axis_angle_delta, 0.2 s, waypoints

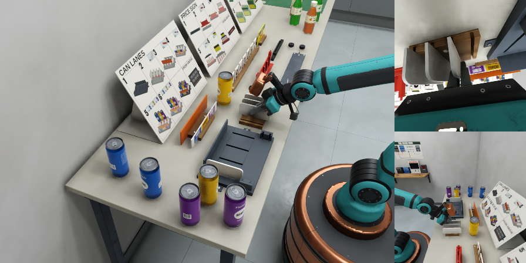R 505 -169 44, 66 -27 -70, 38 92 0, 4. Camera 695 858 861, 2 -74 -67, -100 -2 -1

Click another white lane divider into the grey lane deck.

position: 0.0 0.0 0.6; rotation: -0.63 -0.64 -0.44 0.1; gripper: 0.0
